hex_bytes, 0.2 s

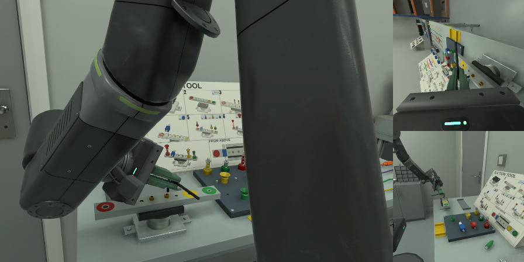R -31 247 464, 68 50 54, -39 87 -31, 4. Base. Camera 364, 2 29 96, 100 -7 0

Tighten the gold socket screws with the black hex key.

800800800800800800FFA800800800
